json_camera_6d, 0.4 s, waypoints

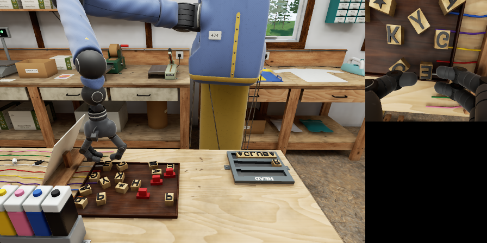R -292 144 853, 0 89 45, -100 1 -2, 30, tips 0 -26 158, 15 26 160, -15 26 160. Base. Camera 554, 0 -90 -44
{"arm": {"position": [-0.292, 0.144, 0.853], "rotation": [0.018, 0.448, -0.894, -1.000, 0.008, -0.016], "gripper": 0.030, "thumb": [0.000, -0.026, 0.158], "index": [0.015, 0.026, 0.160], "middle": [-0.015, 0.026, 0.160]}, "base": [0.000, 0.000, 0.000]}

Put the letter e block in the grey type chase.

{"arm": {"position": [-0.292, 0.162, 0.862], "rotation": [0.028, 0.450, -0.893, -1.000, 0.012, -0.025], "gripper": 0.020, "thumb": [0.000, -0.020, 0.156], "index": [0.015, 0.021, 0.158], "middle": [-0.015, 0.021, 0.158]}, "base": [0.000, 0.000, 0.001]}
